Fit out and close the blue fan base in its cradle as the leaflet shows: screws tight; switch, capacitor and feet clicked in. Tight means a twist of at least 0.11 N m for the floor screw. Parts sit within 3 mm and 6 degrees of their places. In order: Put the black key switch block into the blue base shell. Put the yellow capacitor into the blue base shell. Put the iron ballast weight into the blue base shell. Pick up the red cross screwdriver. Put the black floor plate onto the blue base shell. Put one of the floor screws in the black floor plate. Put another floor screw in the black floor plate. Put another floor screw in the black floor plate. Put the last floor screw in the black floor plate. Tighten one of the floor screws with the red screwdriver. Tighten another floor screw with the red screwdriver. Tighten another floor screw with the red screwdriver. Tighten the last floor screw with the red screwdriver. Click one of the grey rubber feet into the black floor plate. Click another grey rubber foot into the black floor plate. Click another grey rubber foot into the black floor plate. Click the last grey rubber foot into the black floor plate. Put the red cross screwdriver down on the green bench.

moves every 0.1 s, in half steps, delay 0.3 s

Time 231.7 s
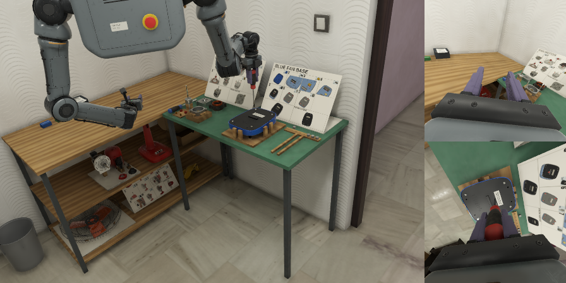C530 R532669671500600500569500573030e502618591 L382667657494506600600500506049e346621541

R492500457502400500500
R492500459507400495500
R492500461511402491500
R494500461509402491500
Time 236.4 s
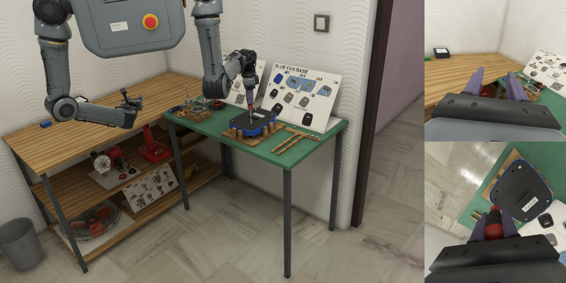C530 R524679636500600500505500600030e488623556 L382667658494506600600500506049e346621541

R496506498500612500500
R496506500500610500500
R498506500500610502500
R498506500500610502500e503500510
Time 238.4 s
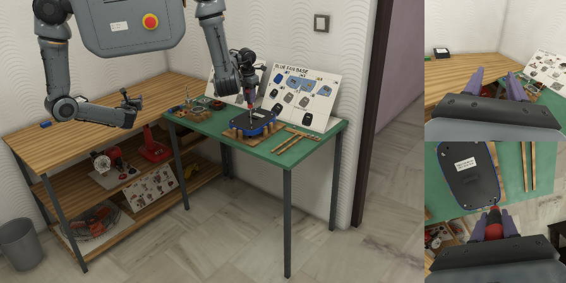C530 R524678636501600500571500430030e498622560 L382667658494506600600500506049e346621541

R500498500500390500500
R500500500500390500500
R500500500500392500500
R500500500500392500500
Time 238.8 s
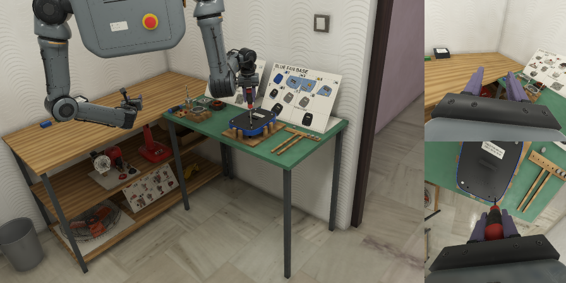C530 R524678636500600500600500491030e495622558 L382667657494506600600500506049e346621541

R500500500500390502500
R500500500500390502500
R500500500502390500500
R500500500502390500500
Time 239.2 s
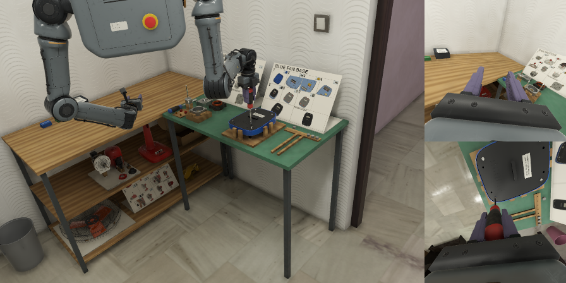C530 R524678636500600500566500575030e489622555 L382667657494506600600500506049e346621541

R500500500500392500500
R500498500500392500500
R500498500500390500500
R500500500500390500500
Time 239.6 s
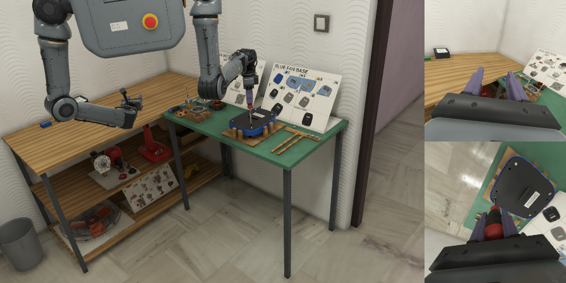C530 R524678636500600500499500600030e485622555 L382667657494506600600500506049e346621541

R500500500500390500500
R500500500500390500500
R500500500500390500500
R500500500500392500500
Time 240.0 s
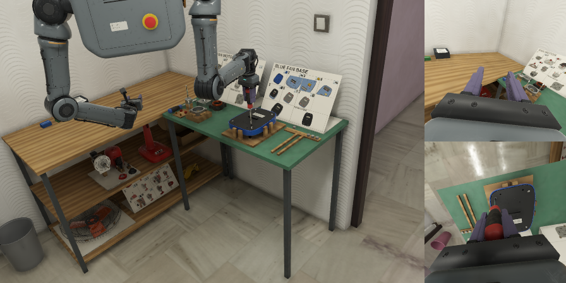C530 R524678636500600500425500566030e482622556 L382667658494506600600500506049e346621541

R500500500500392500500e491502525
R500500500498390500500
R500498500498390500500
R502498500500392500500
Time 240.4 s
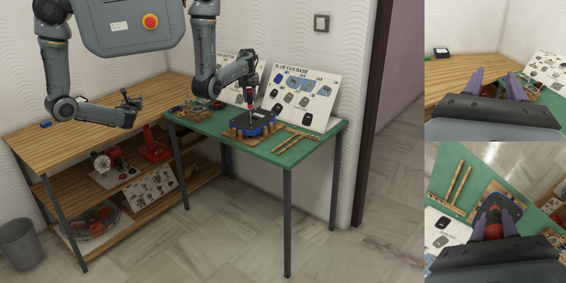C530 R524678636500600500402500478030e479623560 L382667657494506600600500506049e346621541

R500500500500392500500
R500500500500390500500
R500500502500390500500
R500500500500390500500
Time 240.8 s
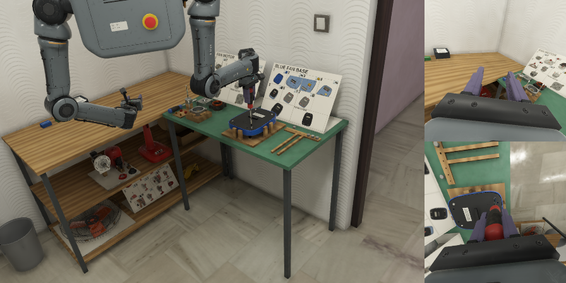C530 R524678636501600500451500413030e478623565 L382667657494506600600500506049e346621541

R500500500500394500500e496498518
R500498500500414500500e497500508
R500500500498438500500e498500502
R500500500500468500500
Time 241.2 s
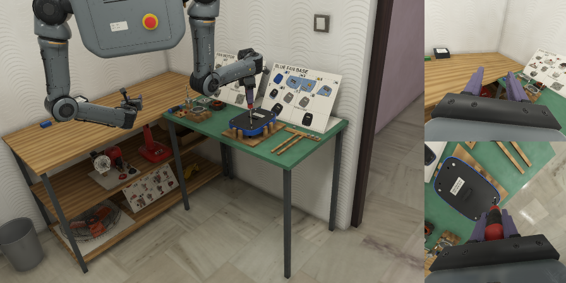C530 R524678636501600501531500405030e478622570 L382667658494506600600500506049e346621541

R500500500500490500500
hold
hold
hold
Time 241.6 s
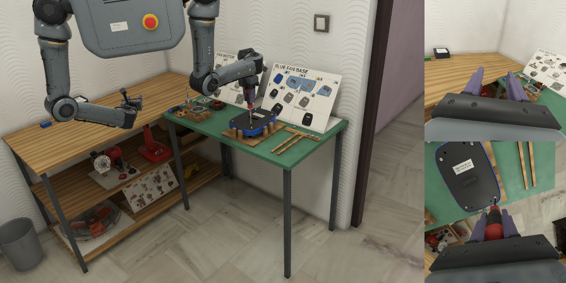C530 R524678636500600500557500418030e477622570 L382667658494506600600500506049e346621541

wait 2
R502498500
R504500500
R504508502
R502514502500504500500
R500510500500524500500
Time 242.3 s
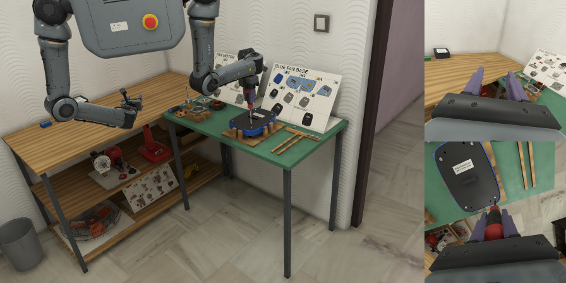C530 R525678636500600500557500418030e478622571 L382667658494506600600500506049e346621541

R498506500500548500500
R498506498502576500500
R498506498502600500500
R498506500500610500500
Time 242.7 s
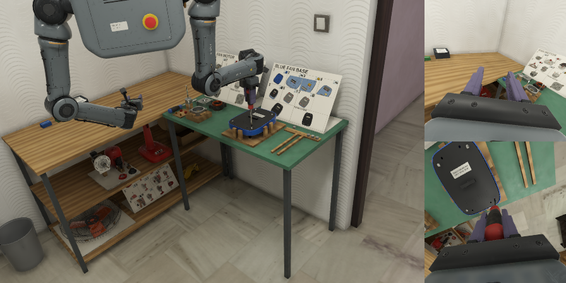C530 R525680636500600499541499409030e480623569 L382667658494506600600500506049e346621541

R498506502500610500500
R498506500502612498500
R498506500502612498500
R500506500502612498500
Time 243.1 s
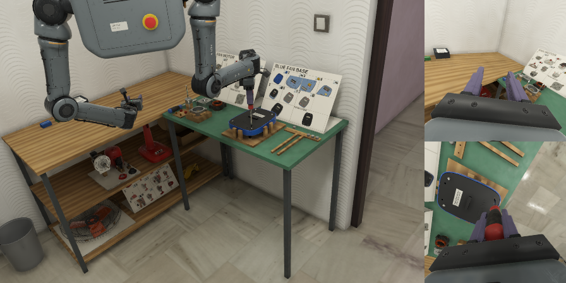C530 R525680636500600499465499406030e480623564 L382667658494506600600500506049e346621541

R500506500502610498500
R500506500502612498500
R500506500502612498500
R500506500500612498500
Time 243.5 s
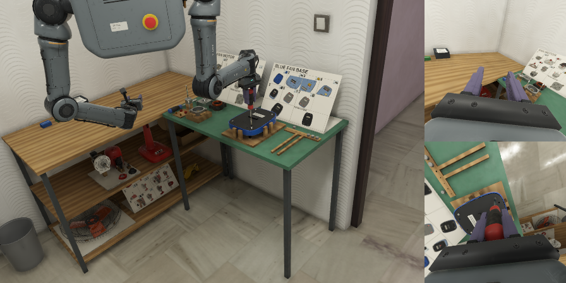C530 R525680636500600499407499463030e481623559 L382667658494506600600500506049e346621541

R502506500500612498500
R502506498502612498500
R500506498502610498500
R500506500500610498500
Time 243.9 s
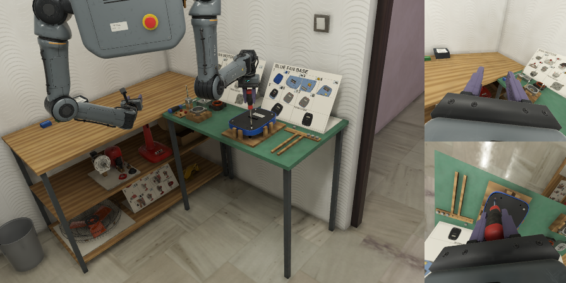C530 R524680637499600499411500545030e483623557 L382667658494506600600500506049e346621541

R502506500500612498500
R500506498500612498500
R500506498500612498500
R500506498500612500500
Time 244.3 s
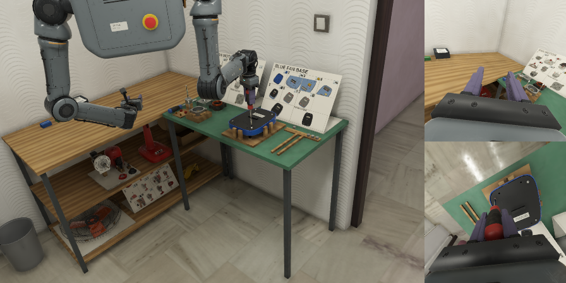C530 R525680637499600500474500596030e485623556 L382667658494506600600500506049e346621541

R500506498500612500500
R500506498498612500500
R500506498498610500500
R498506498500610500500
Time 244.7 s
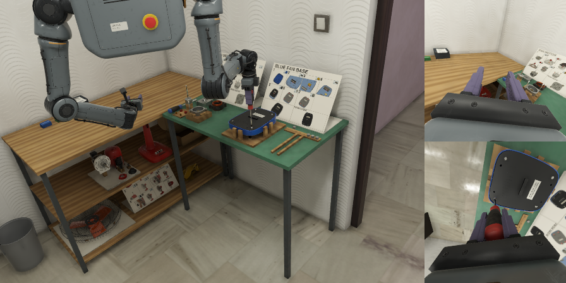C530 R525680637500600501554500584030e489623557 L382667658494506600600500506049e346621541

R498506498500612500500
R498506498500612500500
R498506500500612500500e505498511
R498506500500612500500e495500506
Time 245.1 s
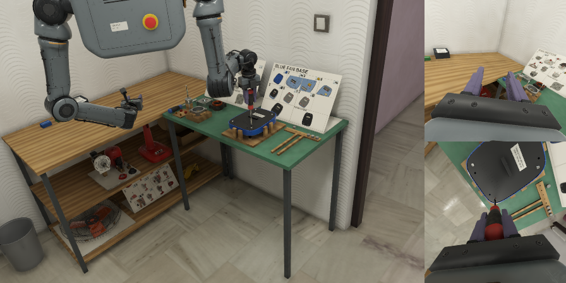C530 R525680637500600501599500516030e494623560 L382667658494506600600500506049e346621541

R498506500500608500500e494500503
R498506500500588500500
R498506500500564500500
R498506500502534500500
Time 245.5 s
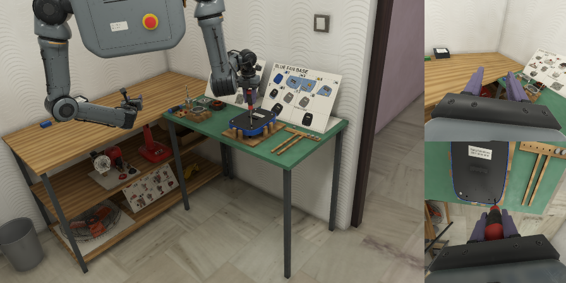C530 R525680636500600500578500438030e496623561 L382667658494506600600500506049e346621541

R498506500502512500500
hold
hold
R498498500e489502493
